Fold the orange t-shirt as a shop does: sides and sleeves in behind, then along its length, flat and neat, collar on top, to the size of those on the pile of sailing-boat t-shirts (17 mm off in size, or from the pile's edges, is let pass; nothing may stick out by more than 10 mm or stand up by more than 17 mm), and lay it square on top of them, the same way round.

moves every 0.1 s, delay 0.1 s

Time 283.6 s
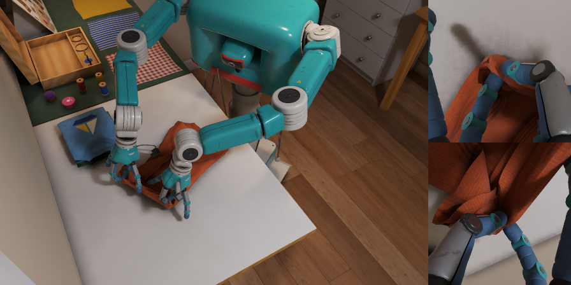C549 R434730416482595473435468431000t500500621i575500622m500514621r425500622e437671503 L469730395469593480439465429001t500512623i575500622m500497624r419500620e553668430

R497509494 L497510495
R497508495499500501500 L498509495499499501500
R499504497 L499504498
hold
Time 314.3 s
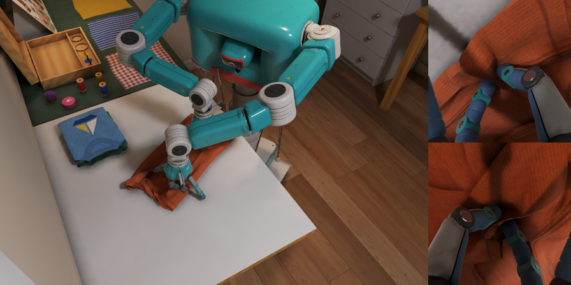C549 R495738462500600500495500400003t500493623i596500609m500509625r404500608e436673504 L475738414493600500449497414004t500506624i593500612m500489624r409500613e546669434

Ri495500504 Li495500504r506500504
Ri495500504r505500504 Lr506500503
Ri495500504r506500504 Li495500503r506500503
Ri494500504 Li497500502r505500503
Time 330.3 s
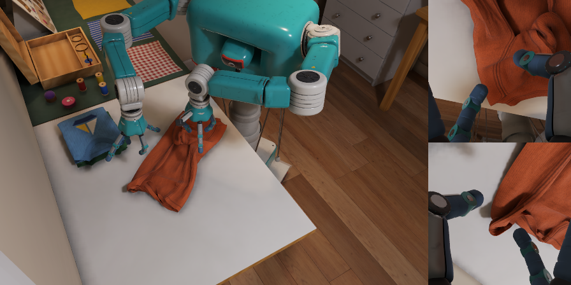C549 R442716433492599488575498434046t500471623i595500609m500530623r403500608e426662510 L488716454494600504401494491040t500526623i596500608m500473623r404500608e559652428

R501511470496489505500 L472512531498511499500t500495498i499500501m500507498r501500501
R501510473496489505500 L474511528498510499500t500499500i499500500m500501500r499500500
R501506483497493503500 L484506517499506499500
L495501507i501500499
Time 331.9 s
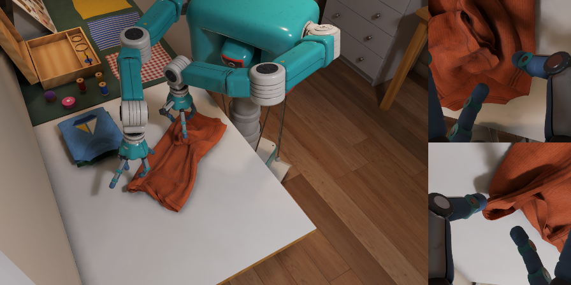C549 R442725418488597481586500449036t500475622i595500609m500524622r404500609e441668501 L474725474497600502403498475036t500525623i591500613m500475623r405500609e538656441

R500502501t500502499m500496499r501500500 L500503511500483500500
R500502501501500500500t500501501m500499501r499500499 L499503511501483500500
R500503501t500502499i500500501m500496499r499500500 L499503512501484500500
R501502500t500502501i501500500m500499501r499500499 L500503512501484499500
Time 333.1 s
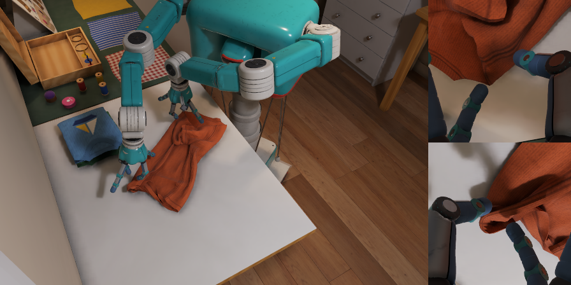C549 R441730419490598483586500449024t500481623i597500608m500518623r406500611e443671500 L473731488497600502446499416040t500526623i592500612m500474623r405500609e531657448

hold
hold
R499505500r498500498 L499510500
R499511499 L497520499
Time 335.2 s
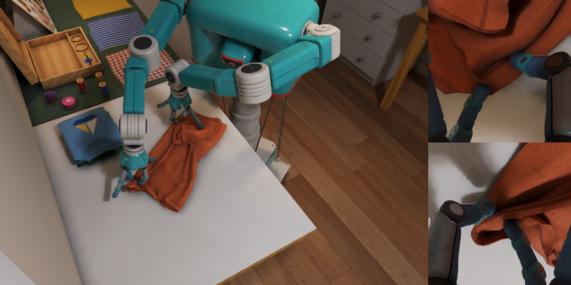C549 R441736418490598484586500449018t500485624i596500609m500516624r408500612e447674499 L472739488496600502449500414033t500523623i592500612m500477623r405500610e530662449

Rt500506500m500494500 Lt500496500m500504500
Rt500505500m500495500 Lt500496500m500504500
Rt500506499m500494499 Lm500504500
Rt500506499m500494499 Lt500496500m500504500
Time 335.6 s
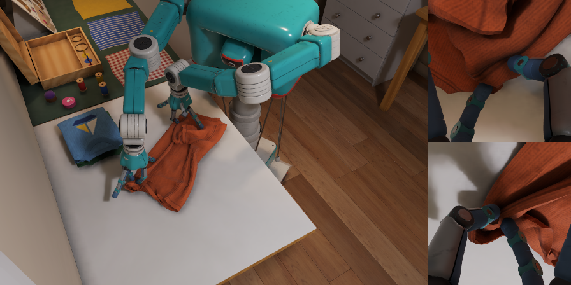C549 R441736418490598484586500449006t500491624i596500609m500510624r408500612e447674499 L472739488496600502449499414026t500520623i592500612m500480623r405500610e530662449

Rt500506499m500493500 Lt500496500m500504500
Rt500506499m500492501 Lm500504500
Lt500496500m500505500
Rt500508496m500489493r497500497 Lt500496500m500505500
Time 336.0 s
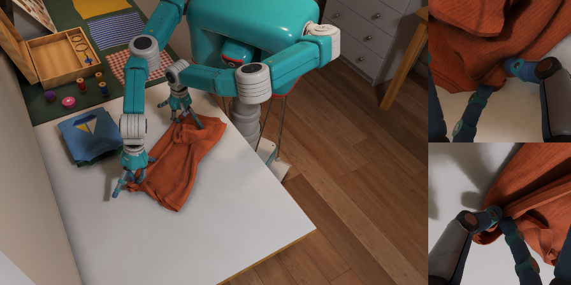C549 R441736418490598484586500449001t500494625i596500609m500508626r408500612e447674499 L472739488496600502449499414018t500515623i592500612m500484623r405500610e530662449

Rt500511494i497500503m500482490r499500499 Lt500496500m500505500
Rt500513493i494500505m500480489r502500502 Lt500495500m500505500
Rt500511494i494500505r504500503 Lt500495500m500506500
Ri494500504r504500503 Lt500500499m500506499
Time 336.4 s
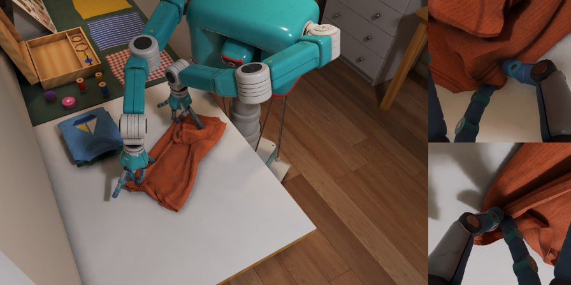C549 R441736418490598484586500449000t500496624i594500611m500509627r409500613e447674499 L472739488496600502449499414012t500513624i592500612m500488624r405500610e530662449

Ri495500504r504500503 Lm500507499
Ri494500504r504500503 Lt500494497m500507496r499500499
Ri494500504 Lt500490497i502500499m500511494r501500501
Rr502500501 Lt500488496i498500501m500511493r504500504
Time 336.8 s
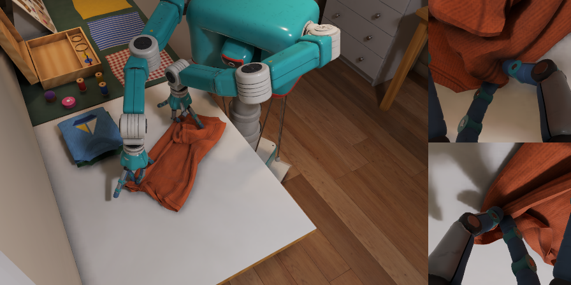C549 R441736418490598484586500449000t500496625i588500616m500508628r413500616e447674499 L472739488496600502449500414007t500513623i592500612m500492624r405500610e530662449

Ri495500503 Li496500503r506500505
Ri496500502 Li495500504r507500505
Ri496500502 Li494500504m500511493
Li494500504r505500503
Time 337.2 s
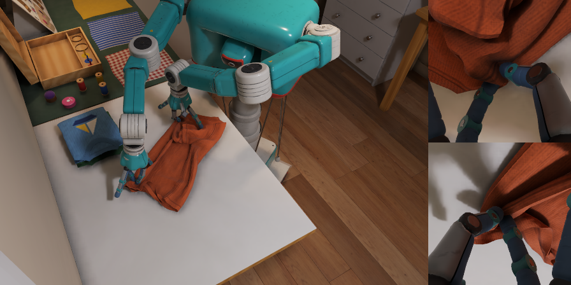C549 R441736418490598484586500449000t500496625i582500619m500508628r419500620e447674499 L472739488496600501449499414003t500509623i590500614m500492623r410500614e530662449

Ri497500502 Lr506500504
Ri497500502 Li495500503r506500503
Ri497500501 Li495500503r506500503
Ri499500500
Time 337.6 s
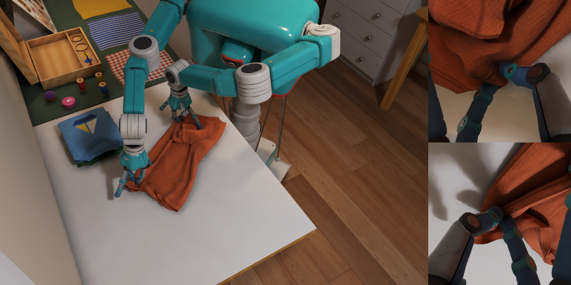C549 R441736418490598484586500449000t500496625i579500620m500508628r419500620e447674499 L472739488496600501449499414003t500509623i584500618m500492623r417500619e530662449

Li497500502r504500502
Ri498500501 Lr504500502
Ri497500501
Li499500500
R500493501 L501496501
R501481501 L502488501
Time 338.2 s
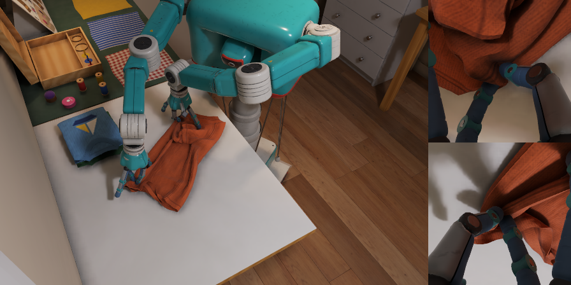C549 R441736418490598484586500449000t500496625i577500621m500508628r419500620e447674499 L472739488496600501449499414003t500509623i581500620m500492623r424500622e530662449

R502471501 L503481500i497500501
R503467502 L503477499i497500502
R503467501e496480502 L504476499i496500502
R501467501500499500500 L507475499499499499500
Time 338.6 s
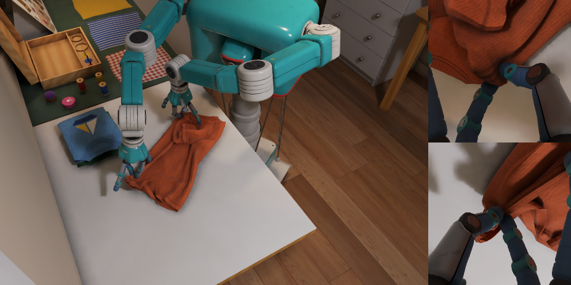C549 R442726418490598484586500449000t500496625i575500622m500508628r419500620e444669500 L473732488497600502449500414003t500508623i578500621m500492623r424500622e531658447

R500466501 L510474499499499498500i499500500
R499466502500498500500 L510474499499499498500i499500500
R499466501499498501500 L510474498
R500466501499498501500 L510474499499498499500
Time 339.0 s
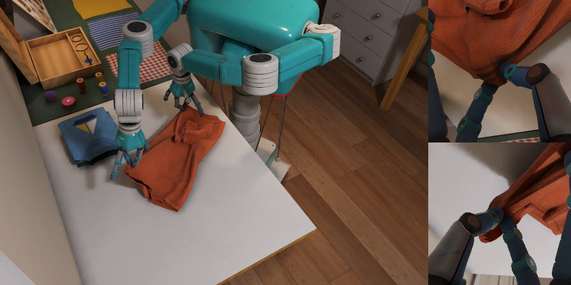C549 R442712418490598483587500450000t500496625i575500622m500508628r419500620e444661500 L476722487499600500450500413003t500508623i576500622m500492623r424500622e534651446

R500471501 L509478499
R500485501 L505488501500500499500
hold
hold
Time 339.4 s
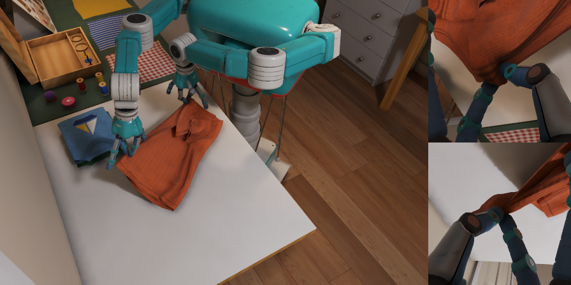C549 R442701419489598482588501452000t500496625i575500622m500508628r419500620e444655500 L480713486500600500451499413003t500508623i575500622m500492623r424500622e537646445

hold
L500499501
hold
hold
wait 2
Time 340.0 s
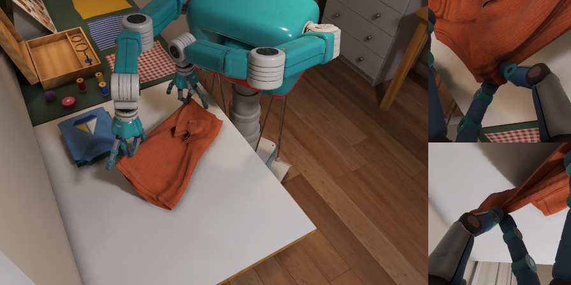C549 R442701418490598482588501452000t500496625i575500622m500508628r419500620e444655500 L479714486500600500451500413003t500508623i575500622m500492623r424500622e536646445

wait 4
R501482503500501500500 L504485500500501500500
R502466505499502499500 L507471498500502500500
R502459507498503499500 L508464498500503500500
R502461507498503499500 L508466499500504500500
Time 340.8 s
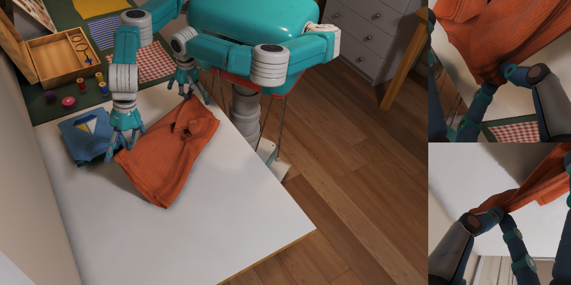C549 R442692419490598482587500450000t500496625i575500622m500508628r419500620e444652501 L481706485500600500450500414003t500508623i575500622m500492623r424500622e538643444

R501462506499503499500 L508466498500504500500
R503461506499504499500 L508465498500503500500
R503461506499504499500 L508466498499503500500
R501461507498504498500 L508466498499504500500
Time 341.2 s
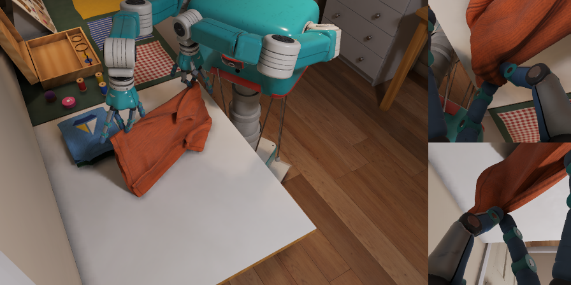C549 R443676422490598480584497446000t500496625i575500622m500508628r419500620e445644502 L484691485500600500445500416003t500508623i575500622m500492623r424500622e543636443

R499462511498507498500e503478506 L513464496500508500500
R496461515499511499500e501477509 L517463493500511499500
R496461516499512499500 L519463493500513499500
R496461516499513498500 L520463493500513500500
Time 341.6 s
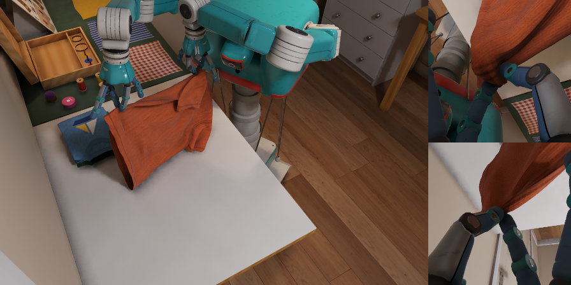C549 R442660426490597480577494436000t500496625i575500622m500508628r419500620e447635505 L490676482500600500435500424003t500508623i575500622m500492623r424500622e549629443

R495462516499513498500 L520463493500513500500
R496463517499513498500 L520464492500514500500
R498474519500515498500 L519475489500515500500
R499485522500517498500 L518485484500516500500e519499491
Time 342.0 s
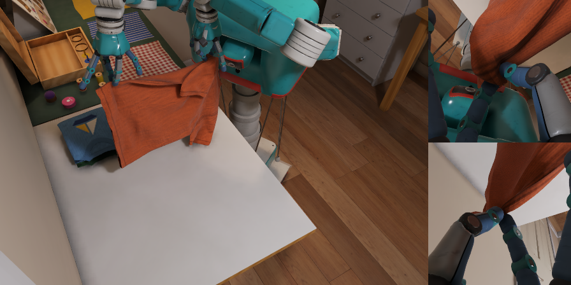C549 R440645433489597480562491422000t500496625i575500622m500508628r419500620e450626508 L499661478500600500420500440003t500508623i575500622m500492623r424500622e557624441

R500491522500517498500 L517490481500517499500e521497492
R499491523500517498500 L518490482500517499500e524494494
R501490524501518497500e484491515 L519490483499517500500m500512494e525493496
R502490523501517497500e487488516 L518490482499517500500e525495497
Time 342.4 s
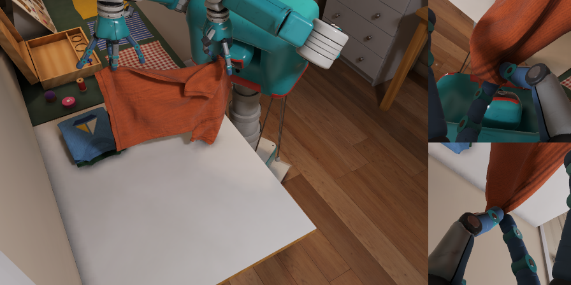C549 R439641443488598484540490409000t500496625i575500622m500508628r419500620e440623514 L506657470500600500408500461003t500508623i575500622m500492623r424500622e566622437

R501490522500517497500e488488517 L518490482500517500500e522498495
R501491523500518497500e489488518 L518491482500518500500e522499496
R508493524501518497500e491486519 L516494481500518500500e522498497
R515496524501517497500e494484520 L514496481500517500500e520497498
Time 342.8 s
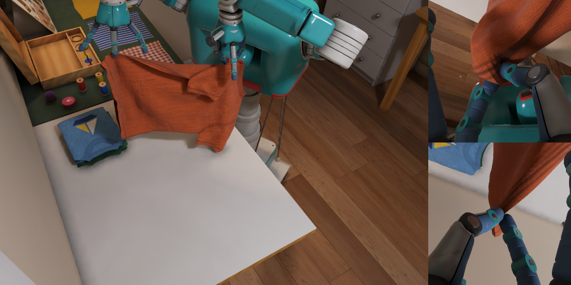C549 R440637452488599488514489402000t500496625i575500622m500508628r419500620e435618522 L514654462500600500401500487002t500508623i575500622m500493623r424500622e576621435

R518497524501517497500e496484520 L513497481500517500500e519498499
R518497525501517497500e497485520 L513497481500517500500e517502497
R519497524501517497500e499485520 L513497481499517500500e516502498
R519497524501518497500 L513497481499517500500e516501499
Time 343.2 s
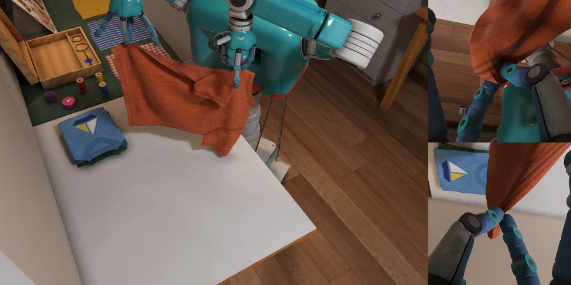C549 R447636462489599492491491401000t500496625i575500622m500508628r419500620e433611531 L519653454500600500400500509002t500508623i575500622m500493623r424500622e585621434

R518497525501518497500 L514497481500518499500e515503498
R519497524500517497500 L513497481500518499500e515502499
R523498522500516497500 L511498484500516500500e514499501
R527498522501515497500 L509498488500515500500e511501500
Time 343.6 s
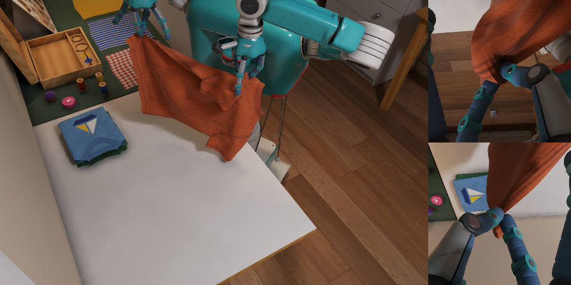C549 R456636473492600495463493408000t500496624i575500622m500508628r419500620e432607538 L525653444500600500407500538002t500508623i575500622m500493623r424500622e591621434

R529498522501515497500 L508498491500515500500
R529499521501515497500 L508498491499515500500
R529499521501514497500 L509499490499514500500e509501500
R530498521501514497500 L509499490500514500500e511498503
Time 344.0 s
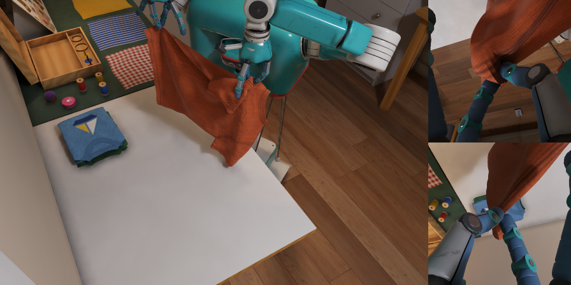C549 R468636482496600499443496418000t500496624i575500622m500508628r419500620e433603542 L528652440500600499418500557002t500508623i575500622m500493623r424500622e595623433

R529498521500515497500 L508498491500514500500e509499502
R529499521500515497500 L508498492500514500500
R531499520500513498500 L511499496500513500500
R534500519500512499500 L513500500500512500500
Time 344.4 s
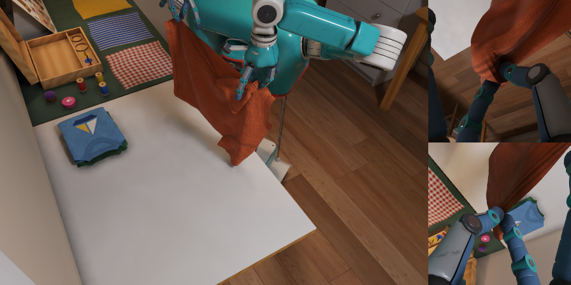C549 R481636491500600500426499432000t500496624i575500622m500508628r419500620e436599546 L532652436500600500432500573002t500508623i575500622m500493623r424500622e599623434

R536499519500511500500 L514499503500512500500
R535499519500511500500e515493500 L514499504500512500500
R535500518500512500500e512497494 L514499504500512500500
R533500517500511500500e510499490 L513500503500511500500
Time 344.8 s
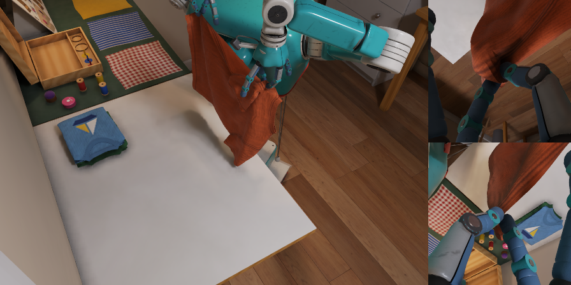C549 R496636499499600500416499446000t500496624i575500622m500508628r419500620e443595548 L538653437500600500446500584002t500508623i575500622m500493623r424500622e604625433

R520499511500507500500e506500493 L509499502
R507499504 L503499501500502499500
R500499501
L499499500500500500500
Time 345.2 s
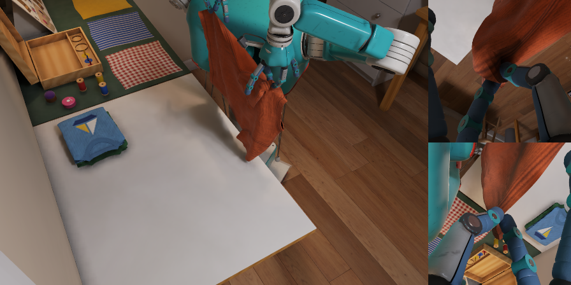C549 R503636502499600500412499453000t500496624i575500622m500508628r419500620e446595545 L540653437500600500453500588002t500508623i575500622m500493623r424500622e607626434

hold
hold
hold
hold
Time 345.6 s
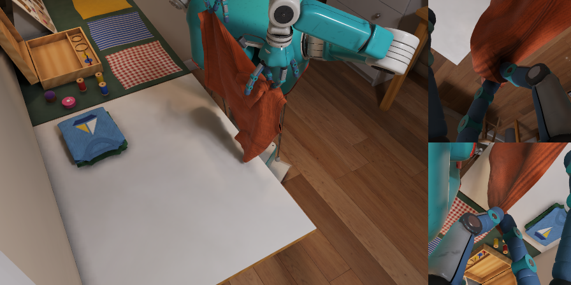C549 R503636502499600500412499453000t500496624i575500622m500508628r419500620e446595545 L540653437500600500453500588002t500508623i575500622m500493623r424500622e607626434

hold
L501498501
hold
hold
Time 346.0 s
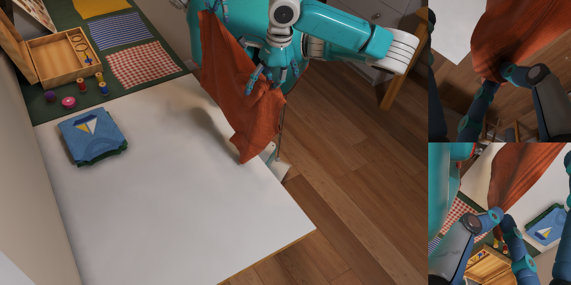C549 R503636502499600500412499453000t500496624i575500622m500508628r418500620e446595545 L540653437500600500453500588002t500508623i575500622m500493623r424500622e607626434

hold
hold
hold
hold
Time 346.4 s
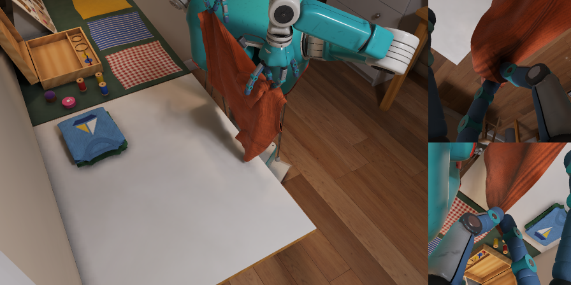C549 R503636502499600500412499453000t500496624i575500622m500508628r418500620e446595545 L540653437500600500453500588002t500508623i575500622m500493623r424500622e607626434

hold
hold
hold
hold
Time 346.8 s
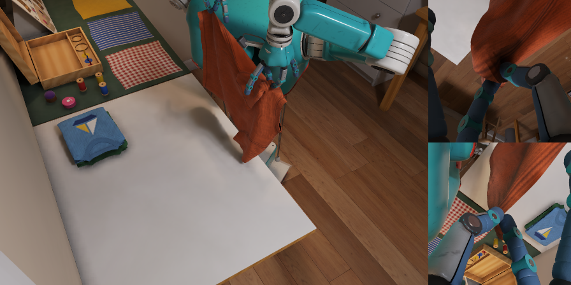C549 R503636502499600500412499453000t500496624i575500622m500508628r418500620e446595545 L540653437500600500453500588002t500508623i575500622m500493623r424500622e607626434

hold
hold
hold
hold
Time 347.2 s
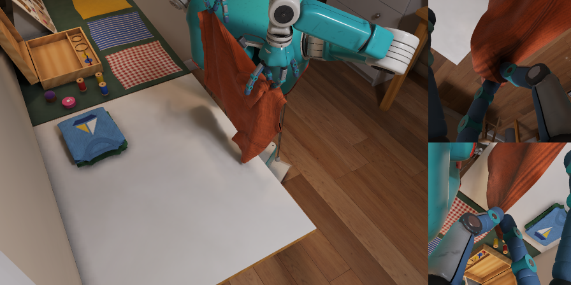C549 R503636502499600500412499453000t500496624i575500622m500508628r418500619e446595545 L540653437500600500453500588002t500508623i575500622m500493623r424500622e607626434

hold
hold
hold
hold
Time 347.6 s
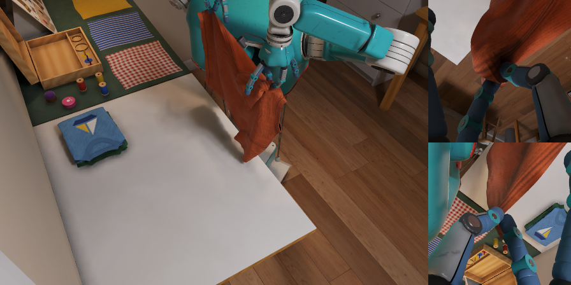C549 R503636502499600500412499453000t500496624i575500622m500508628r418500619e446595545 L540653437500600500453500588002t500508623i575500622m500493623r424500622e607626434

hold
hold
hold
hold
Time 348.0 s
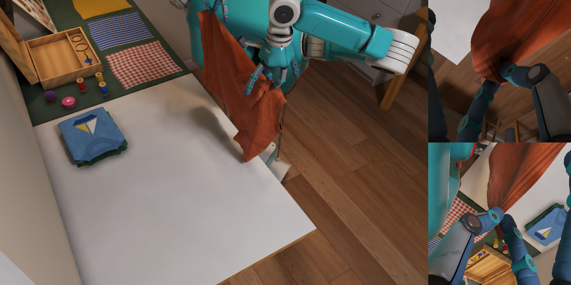C549 R503636502499600500412499453000t500496624i575500622m500508628r418500619e446595545 L540653437500600500453500588002t500508623i575500622m500493623r424500622e607626434

hold
hold
hold
hold
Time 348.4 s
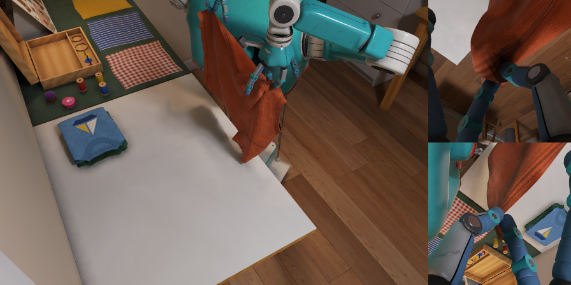C549 R503636502499600500412499453000t500496624i575500622m500508628r418500619e446595545 L540653437500600500453500588002t500508623i575500622m500493623r424500622e607626434

hold
hold
hold
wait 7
R508500504500501500500 L511500505500501500500
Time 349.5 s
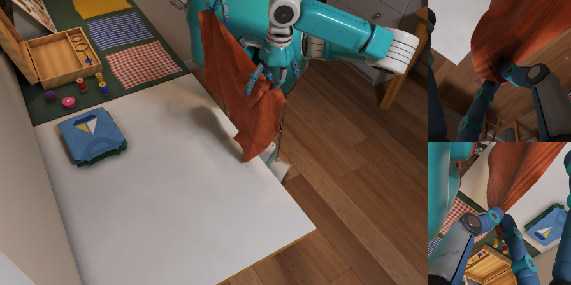C549 R503636502499600500412499453000t500496624i575500622m500508628r417500619e446595545 L540653437500600500453500588002t500508623i575500622m500493623r424500622e607626434

R516502506500503500500e506499495 L522501510500503500500
R520502508500503500500e507501491 L528501512500503500500
R519502508500503500500e508501492 L526501512500503500500
R517502507500503500500e509501492 L525501512500503500500
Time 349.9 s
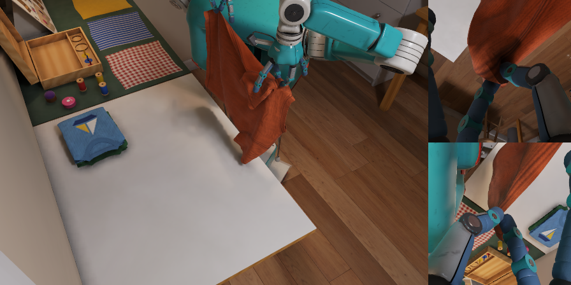C549 R509637504499600500410500456000t500496624i575500622m500508628r417500619e448595543 L548654440500600500456500590002t500508623i575500622m500493623r424500622e614626435

R517504507500503500500e507502490 L524502511500503500500
R512515505e501504490 L516511507
R505528502 L505520502
R499534500 L499524500
